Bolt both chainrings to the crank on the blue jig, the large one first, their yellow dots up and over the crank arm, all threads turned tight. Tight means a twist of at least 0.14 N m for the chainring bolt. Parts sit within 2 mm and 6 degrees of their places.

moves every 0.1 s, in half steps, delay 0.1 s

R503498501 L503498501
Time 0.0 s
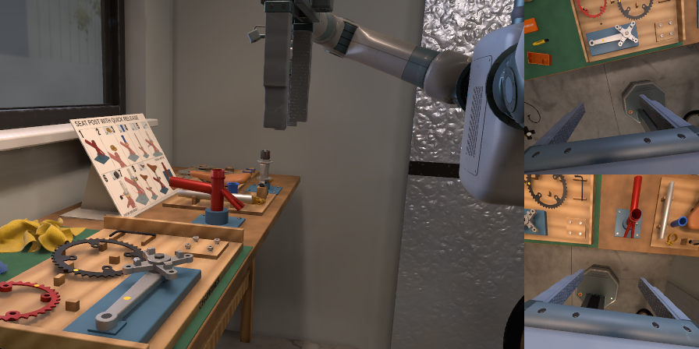C511 R514520515500600500525500597128e555458589 L508509389500600500525500597128e558435320

B500500496
B500500485
B500500469
B500500454
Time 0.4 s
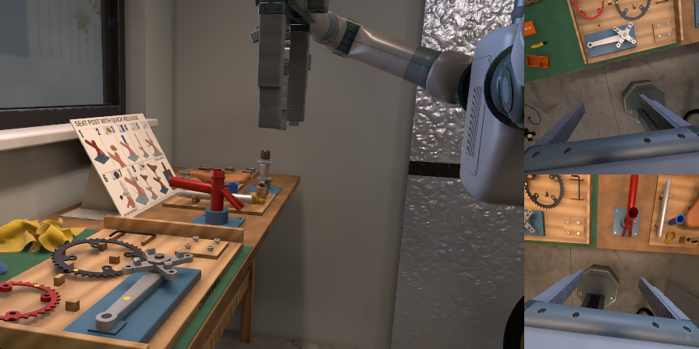C511 R518520522500600500531500595128e561458592 L504509396500600500531500595128e552436324

B500500443
B500500435
B500500429
B500500427
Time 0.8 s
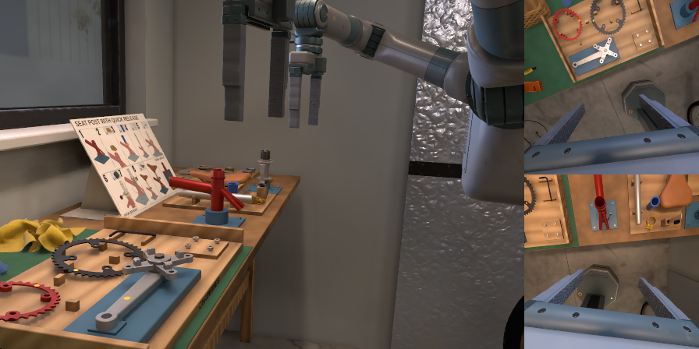C511 R533520543500600500549500587128e588458603 L495509423500600500549500587128e529435341

B500500429
B500500434
B500500443
B500500455
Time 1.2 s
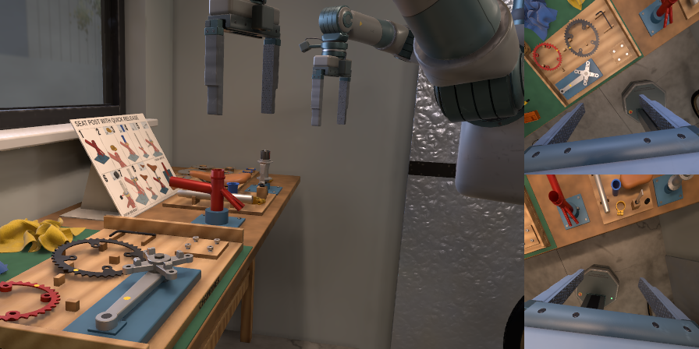C511 R550520560500600500564500577128e617458608 L491509448500600500564500577128e509435362

B500500469
B500500484
hold
hold
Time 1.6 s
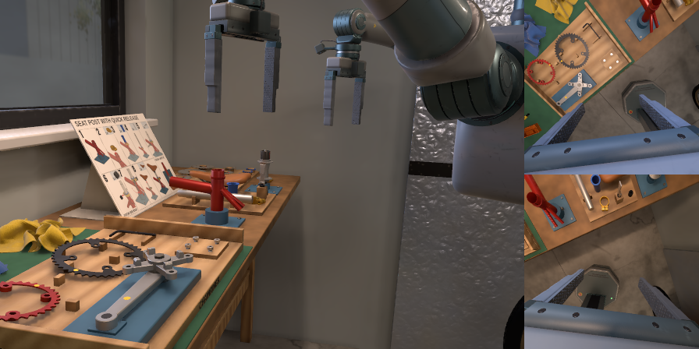C511 R555520563500600500568500574128e626458609 L491509454500600500567500574128e503435370

hold
hold
hold
L493506503500498500497
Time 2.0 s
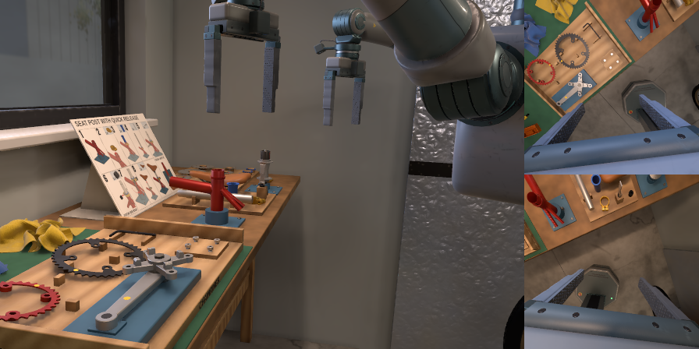C511 R555520563500600500567500574128e626458609 L491509454500600500567500574128e503436370

L481520507501496502487
L458540513501490502500
L439560520500486504489
L421574525501482506500
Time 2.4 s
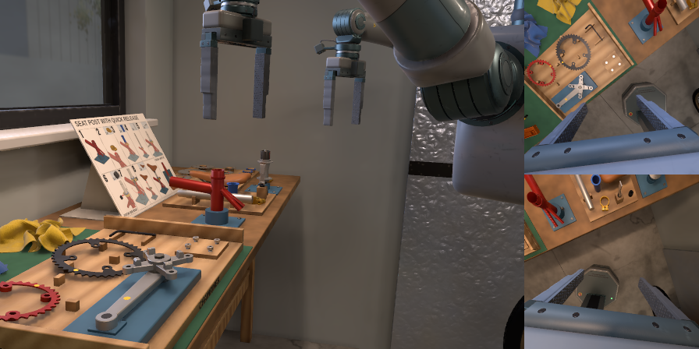C511 R555520562500600500567500574128e626458609 L483516456499600500563500578104e501437372

L412582530501482506489
L408586529503480507500
L406588530503480507489
L406588530503480507500
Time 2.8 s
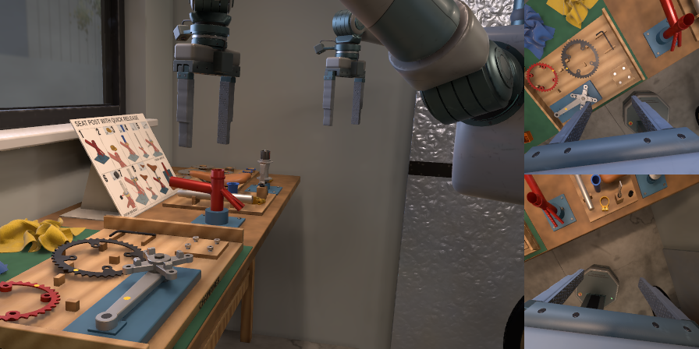C511 R555520563500600500567500574128e626458609 L470529460497600500555501584082e494439381

L406588530503480507489
L406588530503480507500
L406588530503480507489
L406586530503480507500
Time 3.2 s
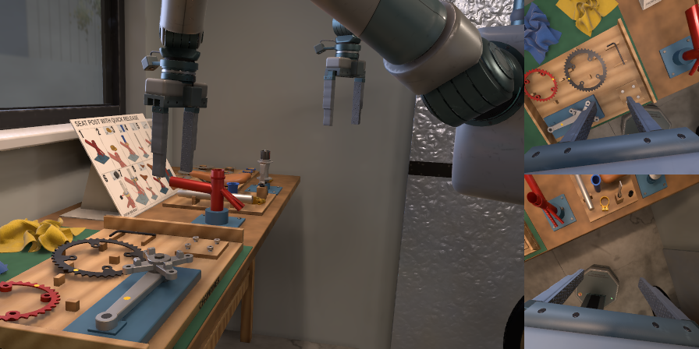C511 R555520563500600500567500574128e626458609 L454544466494600501545502589060e487443391

L406586530504478509489
L409588531504478509500
L414592529506480508491
L429596524505480506500
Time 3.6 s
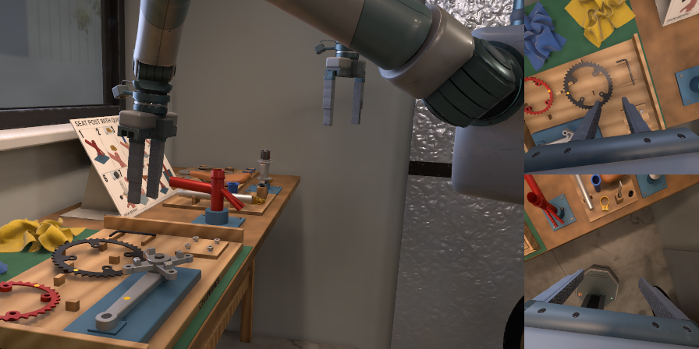C511 R555520563500600500567500574128e626458609 L438559470490599502533502594040e480450403

L445596519505482506496
L464580512505486506500
L480558509503490505500
L491532504502494504500
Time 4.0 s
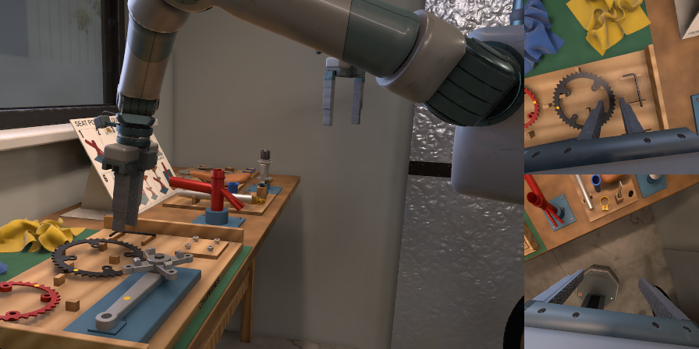C511 R555520563500600500567500574128e626458609 L430574473487599503525501597036e476458411

L498514501
L502504499
hold
hold
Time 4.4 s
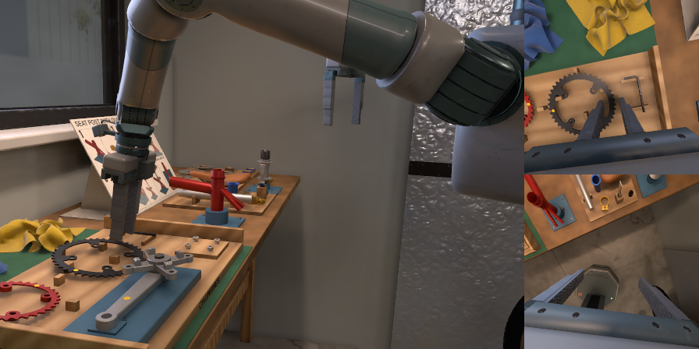C511 R555520563500600500567500574128e626458609 L430576473487599503524501597036e475459412

L503498501
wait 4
L504494500
hold
hold
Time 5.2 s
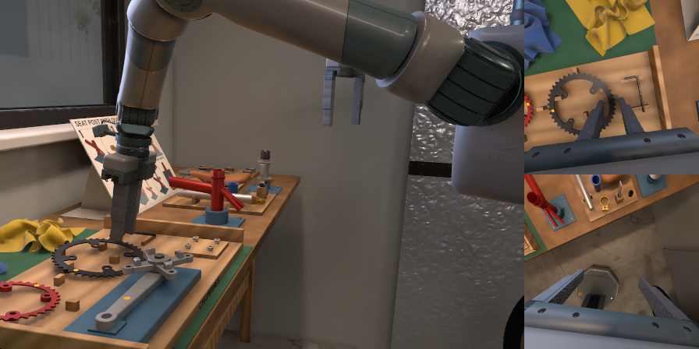C511 R555520563500600500567500574128e626458609 L430576473487599503524500597036e475459412

L504496500
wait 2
L504502500500500500497
L504510500500500500494
L504518500
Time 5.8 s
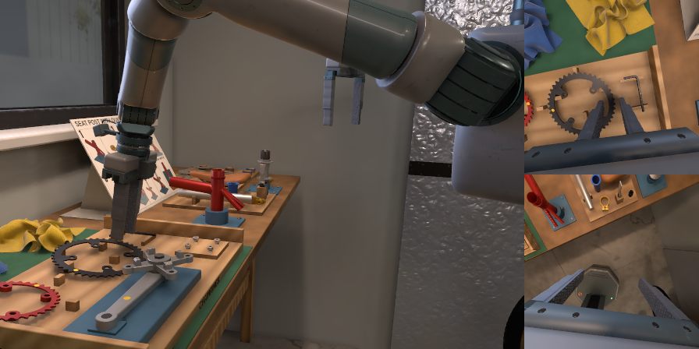C511 R555520563500600500567500574128e626458609 L430577473487599503524500597030e475459412

L502524499
L502520499
L502514499
hold
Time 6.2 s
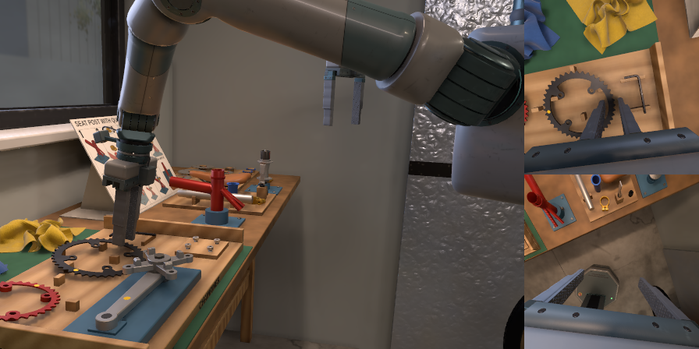C511 R555520563500600500567500574128e626458609 L430580473487599503524500597030e474461413

hold
hold
L503498501500500500470
hold
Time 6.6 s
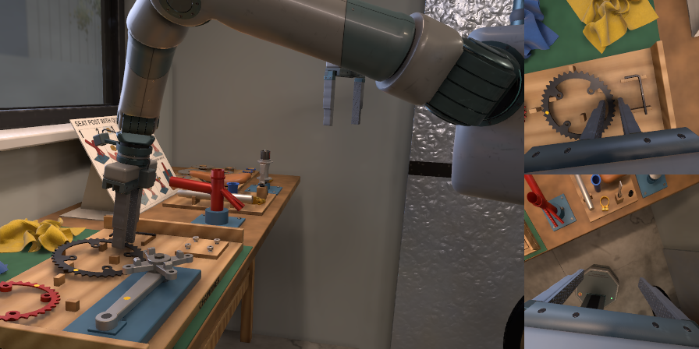C511 R555520563500600500567500574128e626458609 L430581473487599503524500597017e474462413

hold
hold
hold
L504498498
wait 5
L502498499
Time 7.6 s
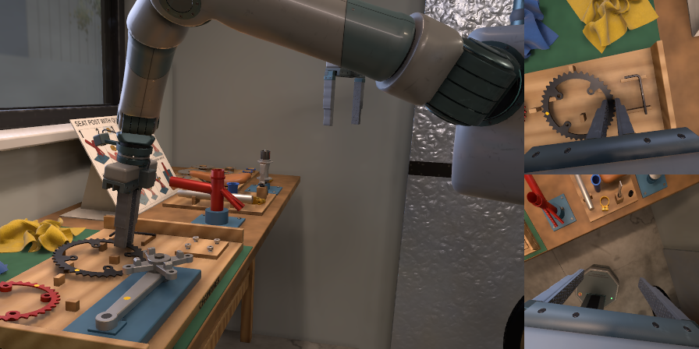C511 R555520563500600500567500574128e626458609 L430581473487599503524500597017e474462413

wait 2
L502492499
L502482499
L502460499
L504440500500498500500
L511424495501498497500
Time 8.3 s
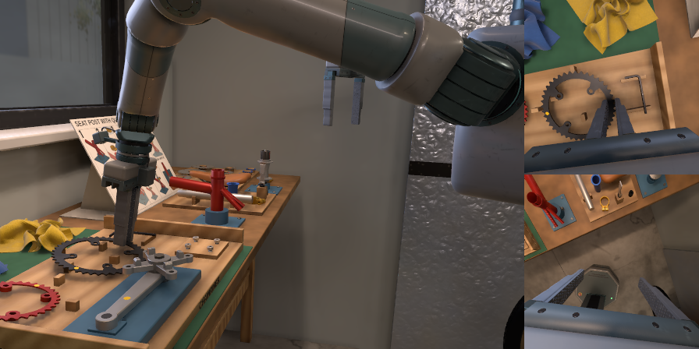C511 R555520563500600500567500574128e626458609 L430577473487599503524500597017e475459411

L520418486499498494500
L541432470498498492500
L560452454498498492500
L580474439498498492500
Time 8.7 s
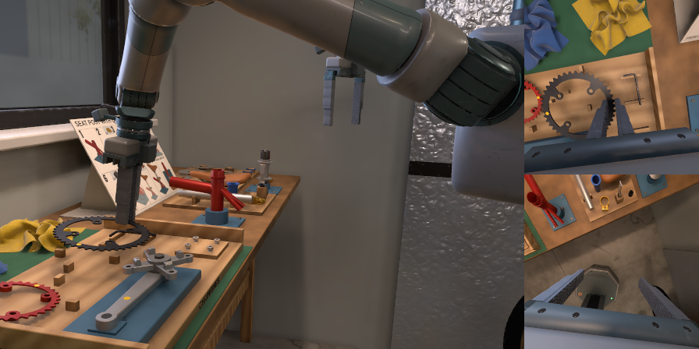C511 R555520563500600500567500574128e626458609 L435565469490599503522499598017e479454403

L591488429498498490500
L596494427496498491500
L598498426496498491500e526506418
L593504430496498491500
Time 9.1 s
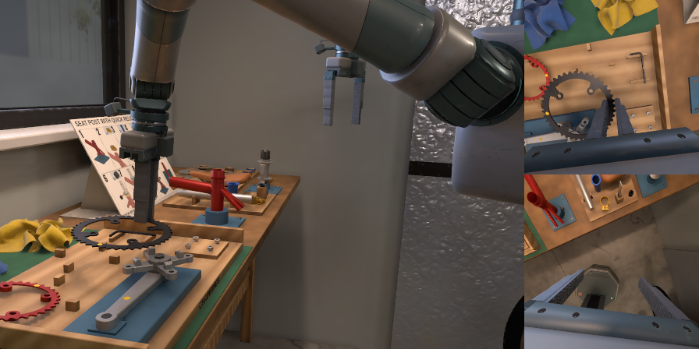C511 R555520562500600500567500574128e626458609 L450564457495600502521499598017e483452389

L587510435498498490500
L567514449498498492500
L548514465497498495500
L527512481
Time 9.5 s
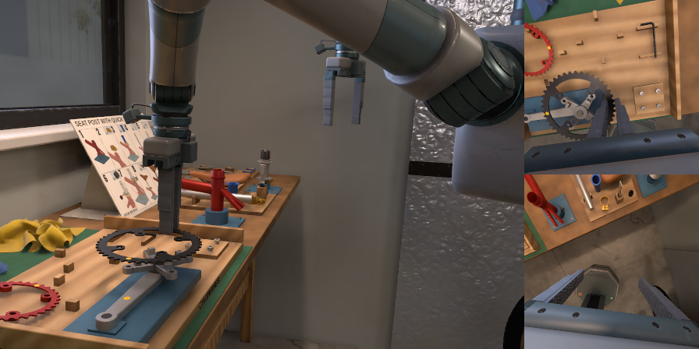C511 R555520562500600500567500574128e626458609 L462566448499600501520499598017e487455378

hold
hold
hold
hold
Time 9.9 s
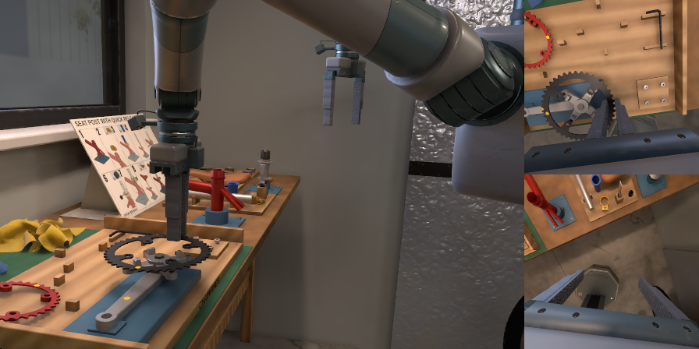C511 R555520563500600500567500574128e626458609 L463567447500600500519500598017e487456377

L502498499
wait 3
L503502503
L503506503
L503512503
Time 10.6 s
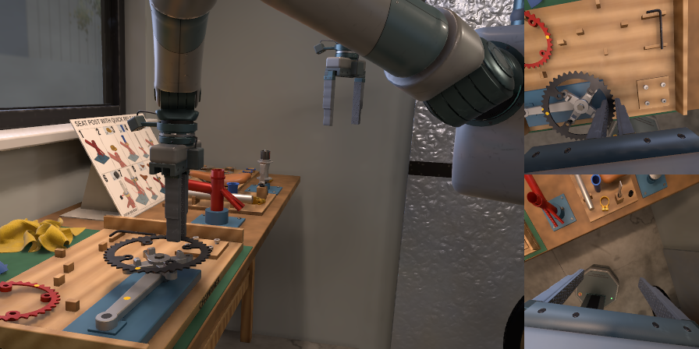C511 R555520563500600500567500574128e626458609 L463568447500600500520500598017e487456378

L503516503
L503514501
L504512500
L502506499
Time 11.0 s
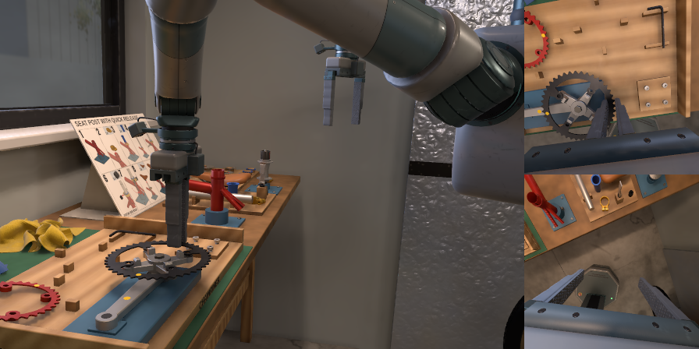C511 R555520563500600500567500574128e626458609 L463571448500600500520500598017e486457379

L502504499500500500510
hold
hold
hold
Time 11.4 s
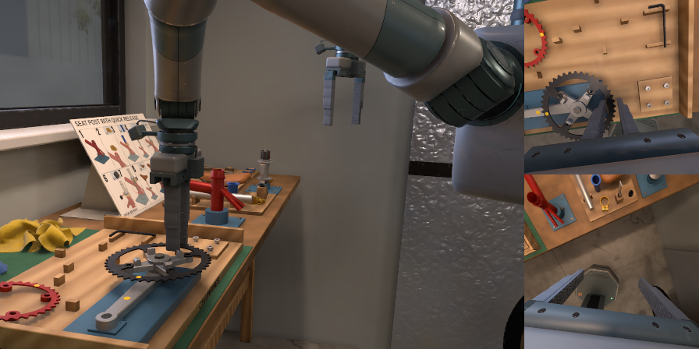C511 R555520563500600500567500574128e626458609 L463572448500600500520500598027e485457380

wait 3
L502490499
L499480494500496500500
L486466480499484503500
L470456459499468503500
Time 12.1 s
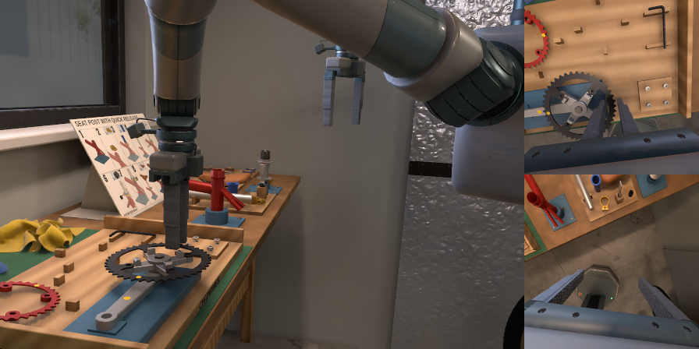C511 R555520563500600500567500574128e626458609 L462569447500600500517500599027e486457378

L447456432498448505500
L428466410498432505503
L415480394497424508500
L408490388497420508500
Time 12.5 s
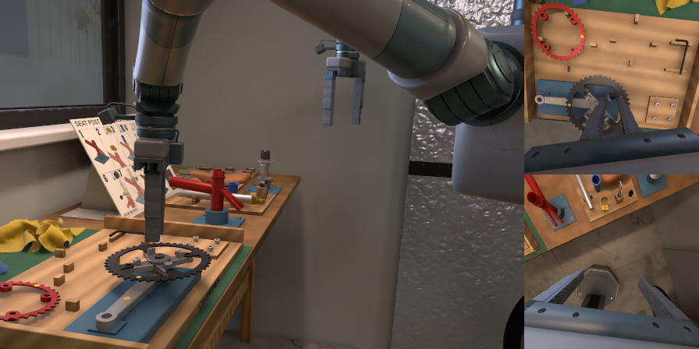C511 R555520562500600500567500574128e626458609 L451563434497600499483500599030e491459368

L407494384498418510500
L407496384498418510500
L408500386499418512500
L412510391499418512503
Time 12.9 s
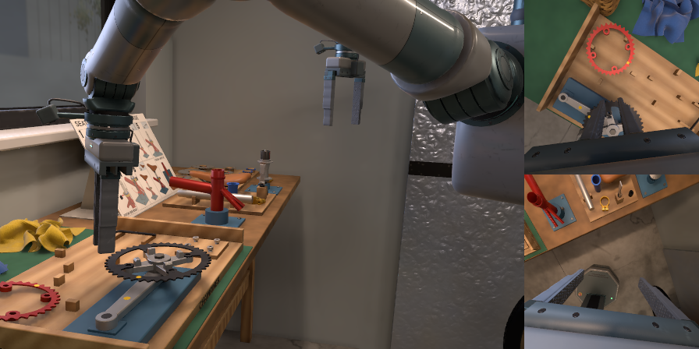C511 R555520563500600500567500574128e626458609 L435563415494600497440499580030e495463360

L427534408499420512500
L442556428501424511500
L463564453501438511500
L480556472500454509500
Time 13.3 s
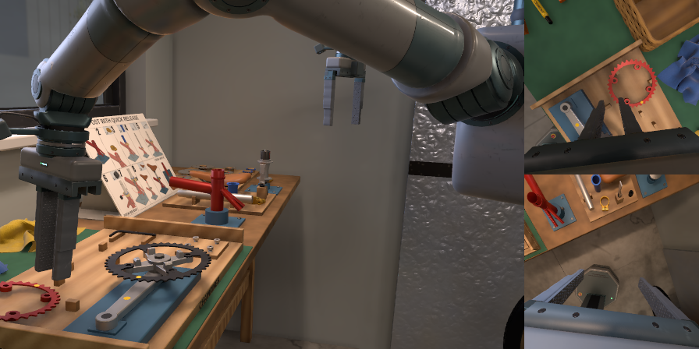C511 R555520563500600500567500574128e626458609 L424571402491599494412495547033e493468360

L493536485501474506500
L500518496
L502506499
hold
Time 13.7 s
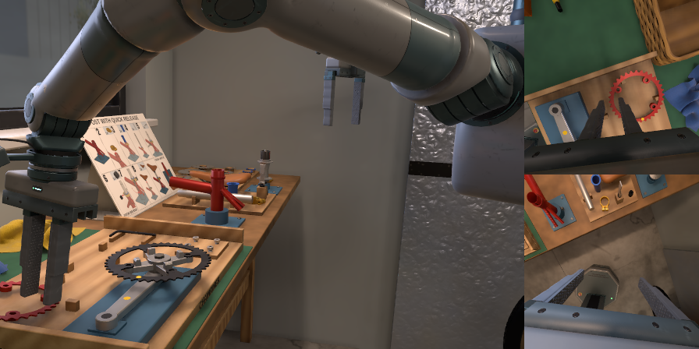C511 R555520563500600500567500574128e626458609 L423576400489599493407492537033e492470361

hold
hold
hold
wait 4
L503502501498500501497
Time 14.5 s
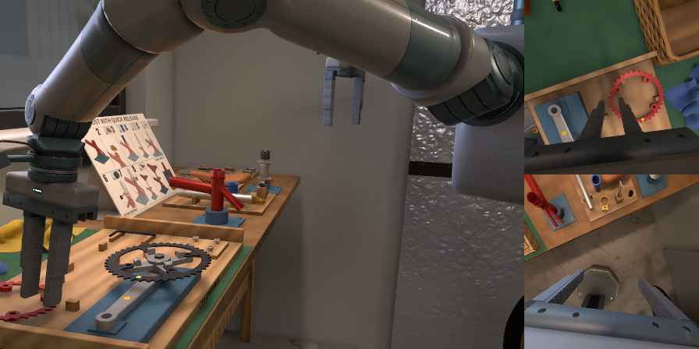C511 R555520563500600500567500574128e626458609 L423576401489599493407492537030e492470361

L503508501498500501494
L503518501
L504524500
L504522498
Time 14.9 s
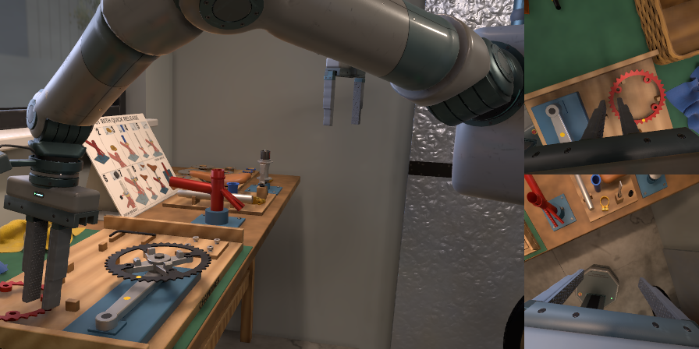C511 R555520563500600500567500574128e626458609 L423579401489599492407492537027e491471362

L502514499
L502506499
hold
hold
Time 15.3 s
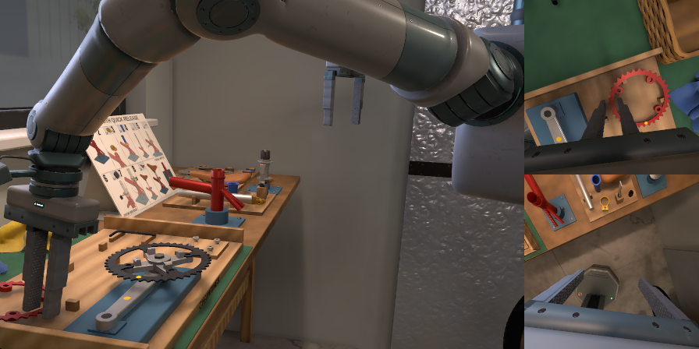C511 R555520563500600500567500574128e626458609 L423582401489599492407492537027e491471363

L504496500500500500473
hold
hold
hold
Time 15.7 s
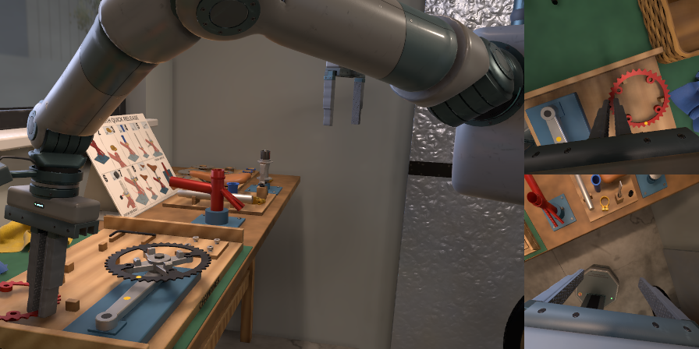C511 R555520563500600500567500574128e626458609 L423582401489599492407492537011e491471363

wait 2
L502488499
L502478499
L502460495500510500500
L501444488497524499500e514484487
L497428479496550495500e519484480
